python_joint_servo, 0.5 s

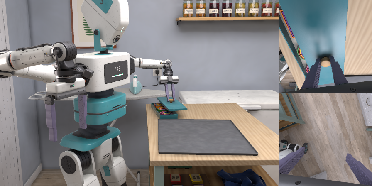R joints 36 108 -23 104 108 -99 7, 308 -522 1096, 0 0 -100, 0 -100 0, 128. L joints 93 127 -97 85 -65 86 -94, 164 625 947, 29 -35 -89, 78 63 1, 29. Torso joints 391. Base. Camera 975 -1213 1418, -49 85 -21, 87 50 -1
right.servo_j([0.620, 1.891, -0.399, 1.819, 1.886, -1.737, 0.117])
right.gripper.move(0.128)
left.servo_j([1.621, 2.217, -1.695, 1.490, -1.128, 1.507, -1.648])
left.gripper.move(0.029)
torso.move(0.391)
base.move(0.000, 0.000, 0.000)

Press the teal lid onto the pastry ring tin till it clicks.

right.servo_j([0.620, 1.891, -0.400, 1.819, 1.887, -1.736, 0.116])
left.servo_j([1.622, 2.233, -1.726, 1.514, -1.127, 1.493, -1.670])
left.gripper.move(0.018)
